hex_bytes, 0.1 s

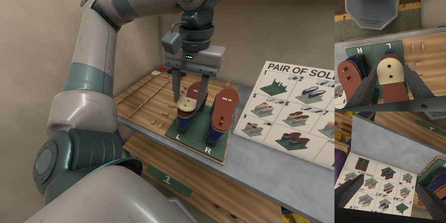R 406 155 31, 14 84 53, -97 0 26, 128. L 65 232 290, 4 100 8, -87 0 49, 64. Base. Camera 413, 0 69 72, 100 0 0

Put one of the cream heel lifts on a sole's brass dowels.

80080080080080080000080C7FA81A8008008008A9800800800
